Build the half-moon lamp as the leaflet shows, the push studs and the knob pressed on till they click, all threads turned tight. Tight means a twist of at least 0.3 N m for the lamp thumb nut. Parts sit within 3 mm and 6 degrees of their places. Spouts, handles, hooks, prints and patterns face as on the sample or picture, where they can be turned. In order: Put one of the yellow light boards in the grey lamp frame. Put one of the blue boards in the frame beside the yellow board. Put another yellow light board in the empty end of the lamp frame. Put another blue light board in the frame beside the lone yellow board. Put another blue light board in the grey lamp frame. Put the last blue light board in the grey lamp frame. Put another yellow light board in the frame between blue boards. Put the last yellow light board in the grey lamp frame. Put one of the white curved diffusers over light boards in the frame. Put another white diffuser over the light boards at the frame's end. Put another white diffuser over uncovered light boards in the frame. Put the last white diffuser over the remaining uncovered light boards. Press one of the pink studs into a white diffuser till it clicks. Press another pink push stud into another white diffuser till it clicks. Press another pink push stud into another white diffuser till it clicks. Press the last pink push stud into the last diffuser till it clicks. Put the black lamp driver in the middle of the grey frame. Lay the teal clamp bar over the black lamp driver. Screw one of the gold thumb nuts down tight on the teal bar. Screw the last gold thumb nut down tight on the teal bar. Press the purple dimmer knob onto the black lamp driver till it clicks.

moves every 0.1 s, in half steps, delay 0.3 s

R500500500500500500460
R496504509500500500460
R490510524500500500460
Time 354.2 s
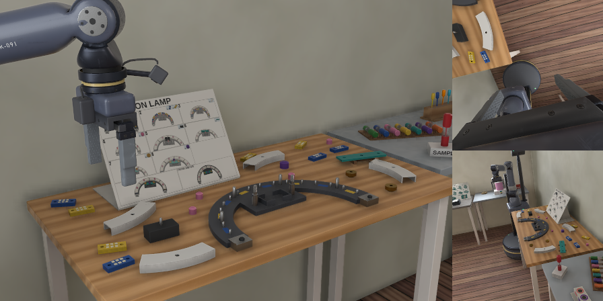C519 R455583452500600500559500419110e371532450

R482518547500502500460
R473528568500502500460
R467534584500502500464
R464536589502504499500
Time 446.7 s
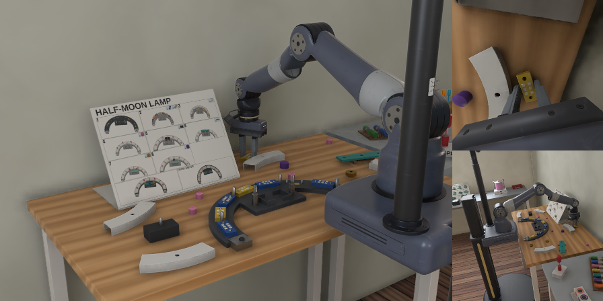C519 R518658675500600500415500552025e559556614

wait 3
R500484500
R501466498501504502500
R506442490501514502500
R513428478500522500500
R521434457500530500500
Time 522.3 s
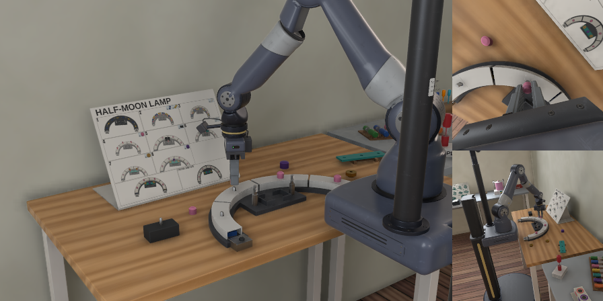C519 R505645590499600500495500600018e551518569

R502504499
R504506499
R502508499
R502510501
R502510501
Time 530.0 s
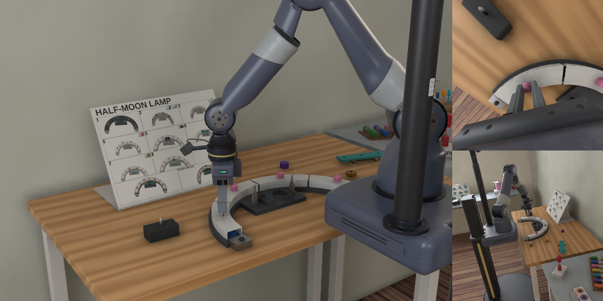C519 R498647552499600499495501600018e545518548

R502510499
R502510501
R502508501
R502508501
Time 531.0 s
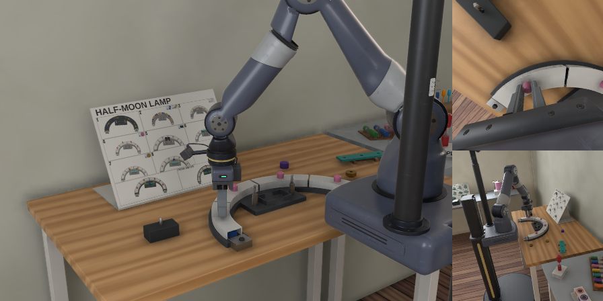C519 R497649552499600499495501600018e544520548

hold
R502498499
hold
hold
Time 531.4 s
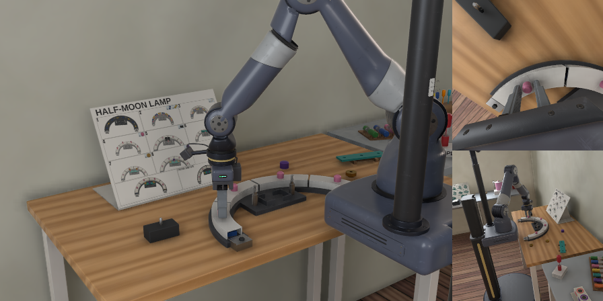C519 R498649552499600499495501600028e544520548

R502484499
R498468501500498500529
R480456495500488500500
R460452490502478499500
R435464483502472499500
R418482479500468500500
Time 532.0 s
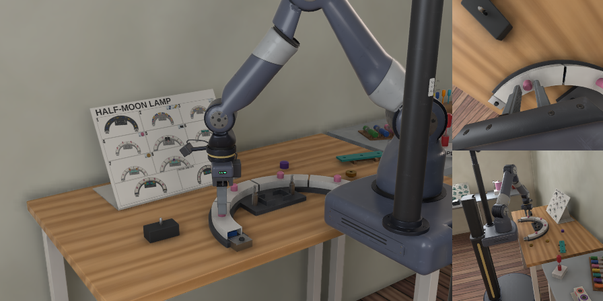C519 R497645552500600499493501600035e547517548

R409496479500466500500
R411502479500466500500
R419510478500468500500
R429520482501470502500
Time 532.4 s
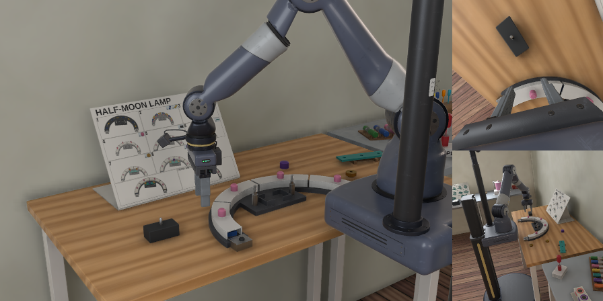C519 R481638548500600500471500596057e541522545

R453526488501478502500
R478524494499486502500
R494512500
hold
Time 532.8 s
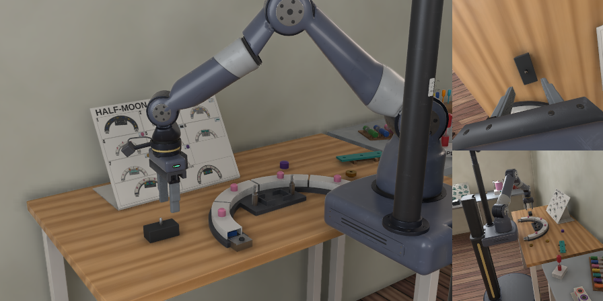C519 R464641543500600500449500586057e531533543

R502498499500500500500
R502498499
hold
R502500501
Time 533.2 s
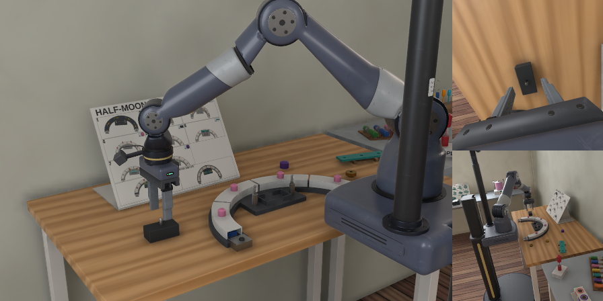C519 R462644543500600499446500584057e530535543

R501506498500502500500
R501516496500506500500
R501532498501508502500
R502542499500508500500
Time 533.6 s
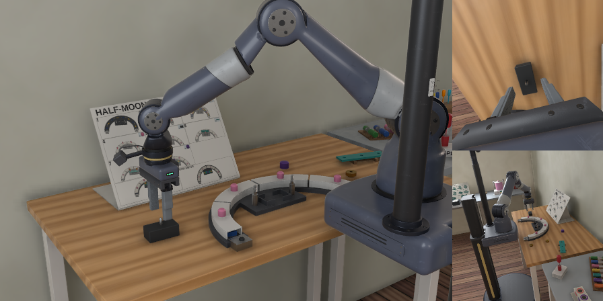C519 R462645543500600499446500584057e530535543

R502536499500506500500
R502524499
R504512499
hold
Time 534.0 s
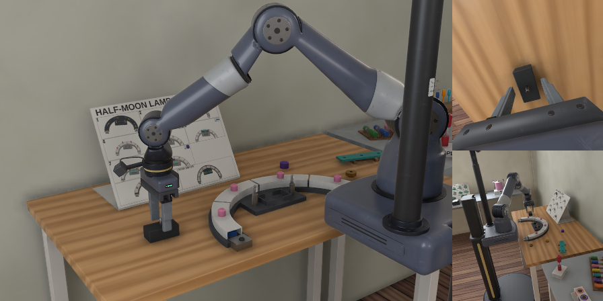C519 R462653542500600500451500587057e527540543

hold
R502498501500500500475
hold
hold
hold
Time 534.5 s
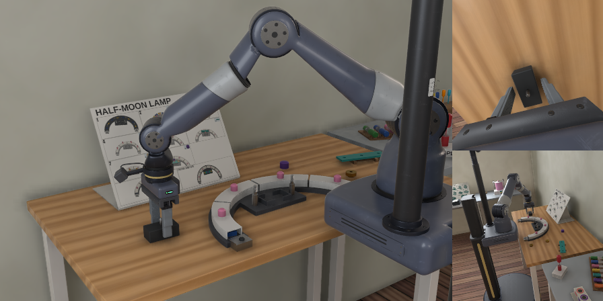C519 R462654542500600500451500587057e526541543

hold
hold
R502498499500500500492
hold
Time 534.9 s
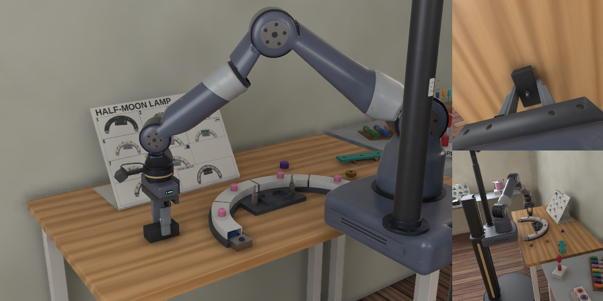C519 R462654542500600500451500587038e526541543

hold
R502482499
R502462501
R507434504
R517414510500498500500
R537412523
R559426536500498500500
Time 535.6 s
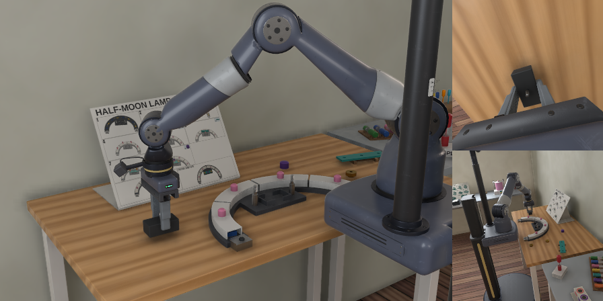C519 R462647542500600500451500587038e529536543

R577446545
R585468551500498500500
R590484554
R591492554500498500500
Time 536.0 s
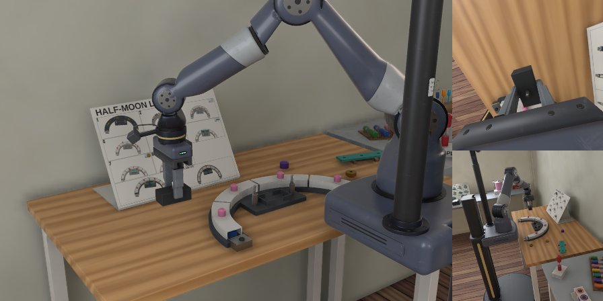C519 R474631550499600500450500586038e542521546

R593498553
R594498557499498498500
R594498557
R591498554502498499500
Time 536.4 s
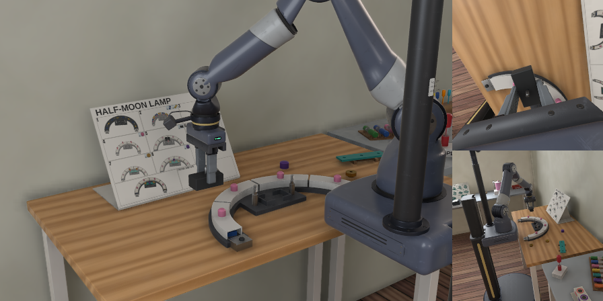C519 R493629562499600499449500586038e554512552

R591498554502496499500
R592502556
R592510556
R587522551500498500500
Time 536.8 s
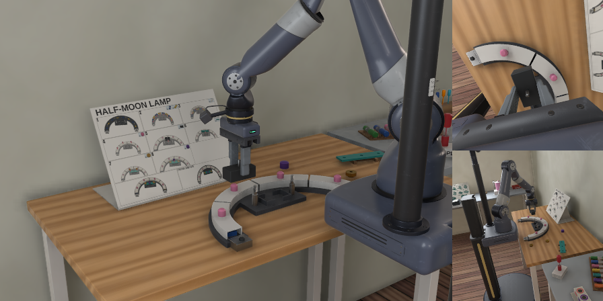C519 R514629574499600499447500585038e565506556

R559546536
R532568520
R512564507
R505544503
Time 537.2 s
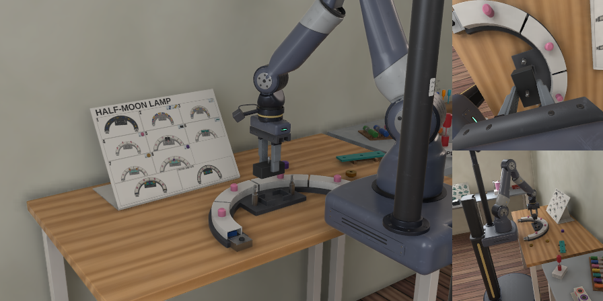C519 R531635585499600499446500584038e570506563

R502520499
hold
hold
hold
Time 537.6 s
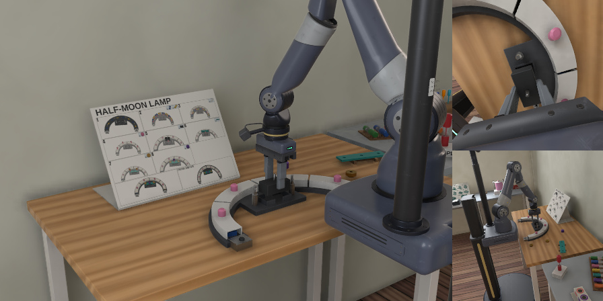C519 R532646586499600499446500584038e563511568

R501500502
R499502504502500499500
R500504506
R501506502
R502510499
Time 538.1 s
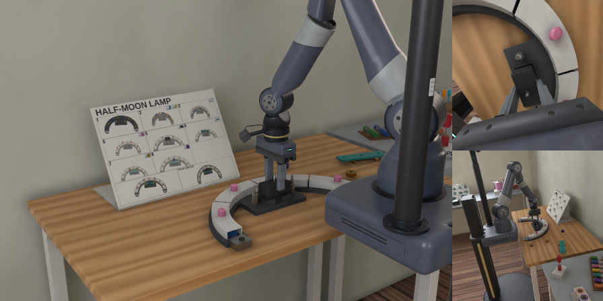C519 R532646586500600500446500584038e562511568

R502510499
R502510499
R502508499
R502508499
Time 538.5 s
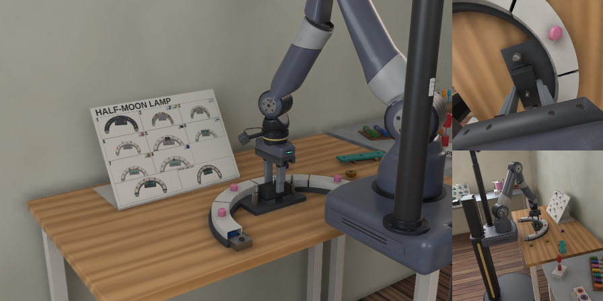C519 R532649586500600500446500584038e561512569

R502508501
R502508501
hold
hold
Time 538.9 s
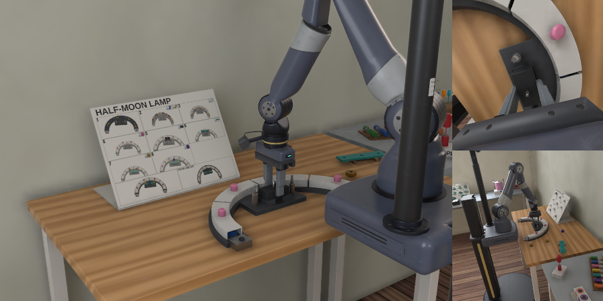C519 R532651587500600500446500584038e559514570

R502498499500500500510
hold
hold
hold
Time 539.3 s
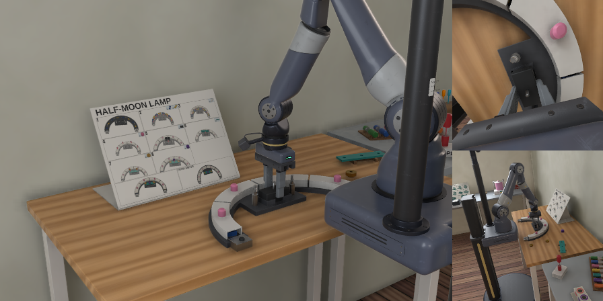C519 R532651587500600500446500584041e558514571

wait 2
R502482499
R505462503500500500509
R519444516500502500500
R534434534500506500500
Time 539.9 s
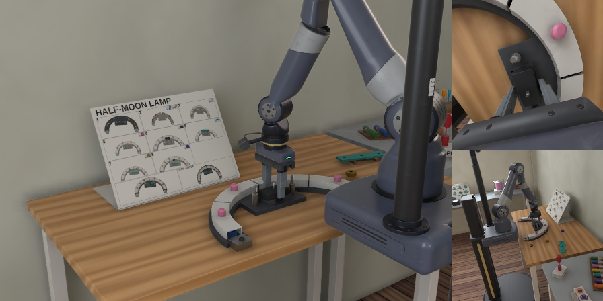C519 R532651587500600500446500584048e560513570

R554446554500508500500
R570468568500506500500
R577484578500506500500
R580494580499506498500
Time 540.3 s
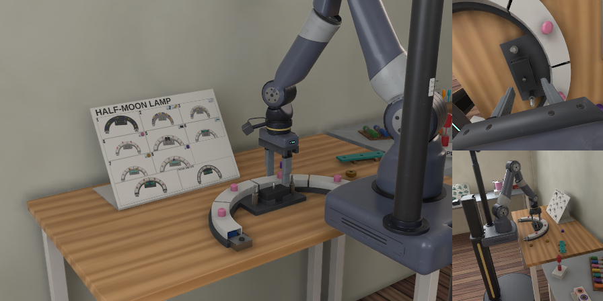C519 R536639592499600500448500585057e572506568

R577498578499506498500
R578500580502508499500
R579500578502508499500
R579502578499506498500
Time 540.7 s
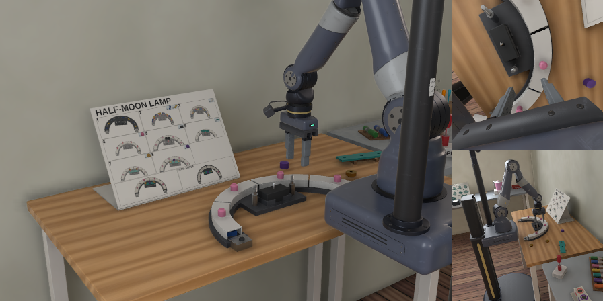C519 R553636609500600499452501588057e582506575

R580502580499506498500
R578500580502506499500
R578500580502506499500
R577502578501508498500
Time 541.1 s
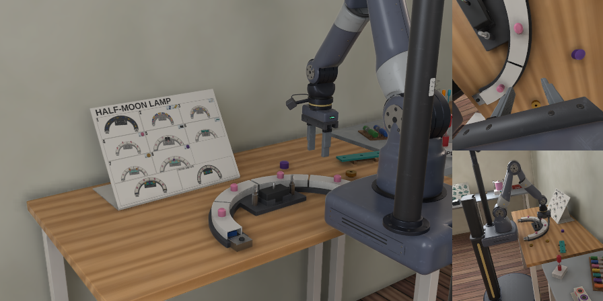C519 R570635626499600499457501590057e590508584

R577502576501508498500
R577502578500506500500
R577508578500506500500
R574518575502506499500
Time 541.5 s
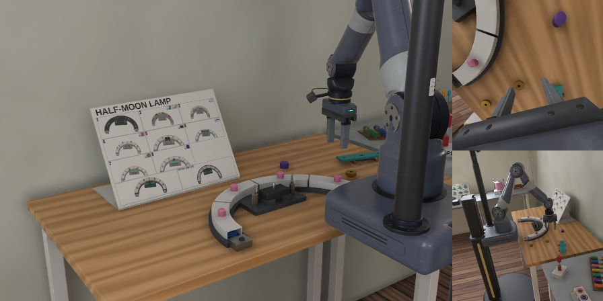C519 R587636643500600499462500593057e597512593

R564534566502506499500
R554548554499506498500
R534548532499506498500
R514540513
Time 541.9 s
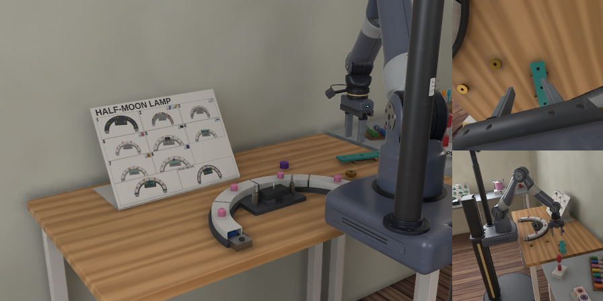C519 R603638661499600499466500594057e605521604

R502522501
hold
hold
hold
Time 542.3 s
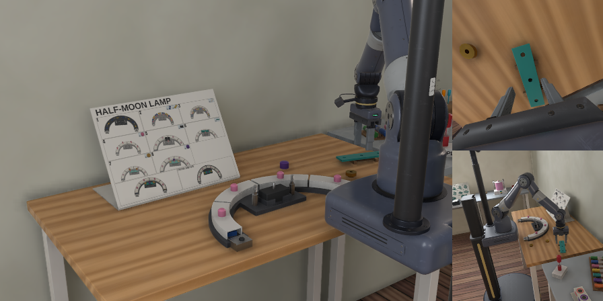C519 R609648667500600499469501595057e608528611

hold
hold
R498500499
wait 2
R499498498
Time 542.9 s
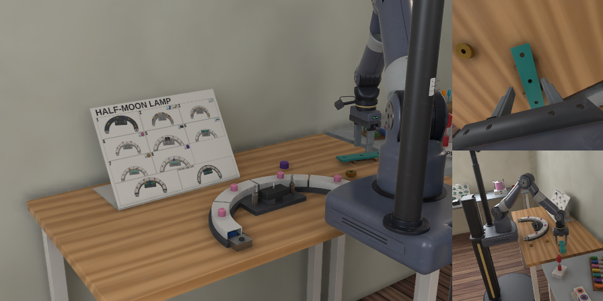C519 R609648667500600499469501595057e608527611

hold
R499500498
R501510502502502501500
R500520506
R500528506500502500500
R501530502500502500500
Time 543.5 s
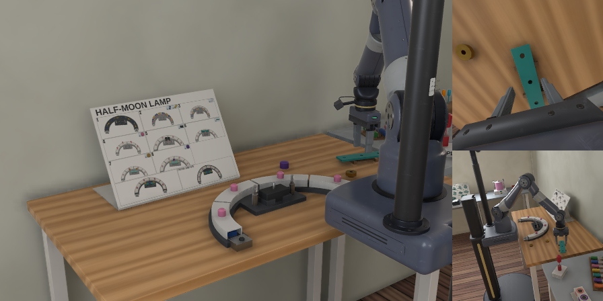C519 R609649667500600500470500595057e608528611

R500518500
hold
hold
R501498498500500500476
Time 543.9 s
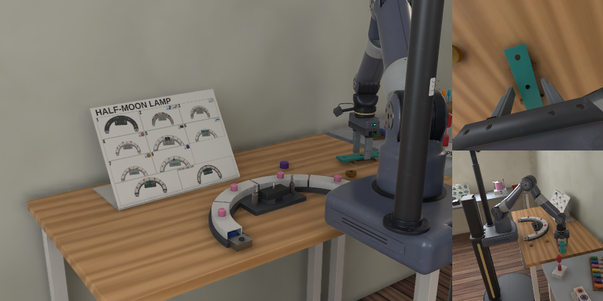C519 R609655668499600500471500596057e608532614

hold
hold
hold
hold
